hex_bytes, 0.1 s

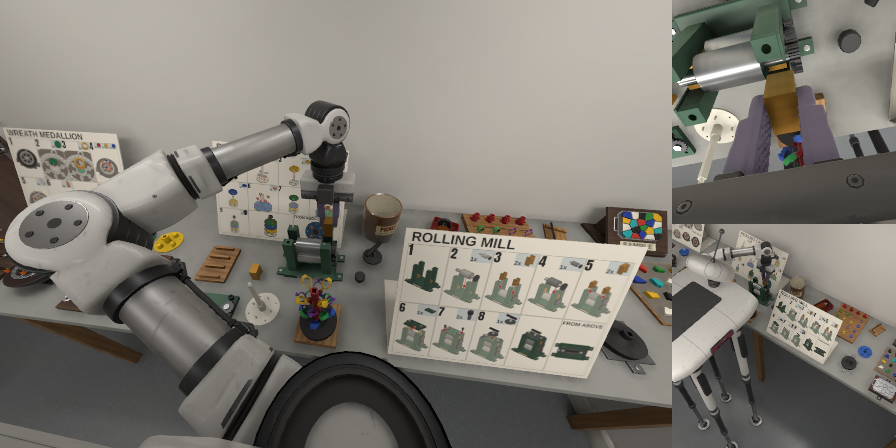R -17 383 384, 0 99 -12, 99 -1 -12, 20. Base. Head 9 46. Camera 1458, 0 72 70, 100 0 0

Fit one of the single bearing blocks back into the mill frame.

8017F280E800800800FEF800800800800800
